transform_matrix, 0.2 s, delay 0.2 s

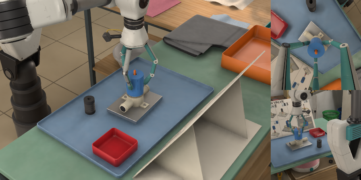R 507 30 104, 0 0 -100, -15 99 0, 49, tips 0 -30 199, 27 16 199, -28 15 199. Camera 1081 -842 843, -44 67 -59, 84 54 -1
matrix: -0.989 -0.148 0.003 0.507 -0.148 0.989 0.002 0.030 -0.003 0.001 -1.000 0.104; gripper: 0.049; thumb: 0.000 -0.030 0.199; index: 0.027 0.016 0.199; middle: -0.028 0.015 0.199

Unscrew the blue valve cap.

matrix: -0.313 -0.950 0.002 0.506 -0.950 0.313 0.004 0.032 -0.004 0.000 -1.000 0.106; gripper: 0.034; thumb: 0.000 -0.010 0.194; index: -0.001 -0.001 0.190; middle: 0.002 0.001 0.189
